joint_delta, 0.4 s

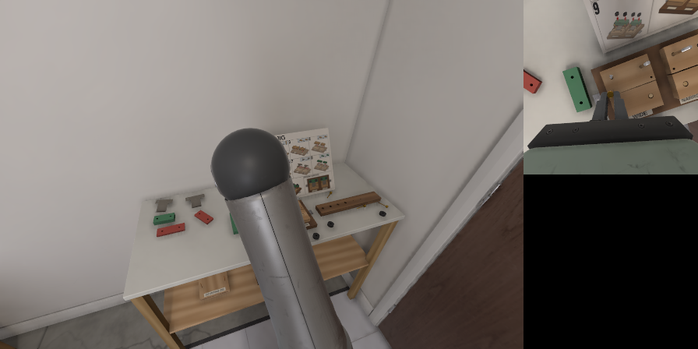R joints -25 27 -32 115 24 25 -7, 560 -28 71, 30 -8 -95, -27 -96 0, 11. Torso joints 450. Base. Camera 15 123 677, 77 -25 -59, -31 -95 0

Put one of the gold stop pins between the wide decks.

R510509512503508487492489
